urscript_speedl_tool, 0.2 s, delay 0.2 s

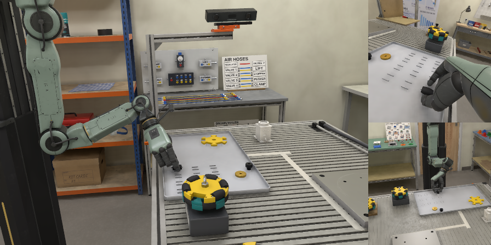R -49 489 1031, 41 91 4, 11 -1 -99, 17, tips 20 31 148, 20 81 150, 8 53 89, -14 49 79. Base. Camera 517, -1 30 95, 100 4 0

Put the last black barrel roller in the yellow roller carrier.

speedl(in_tool([0.000, 0.000, 0.000, 0.00, 0.00, 0.00]), a=5)
rq_move(225)
set_thumb([0.001, 0.016, 0.000])
set_index([0.002, -0.021, 0.000])
set_middle([0.000, 0.000, 0.000])
set_ring([0.000, 0.000, 0.000])
set_base([0.000, 0.000, 0.00])
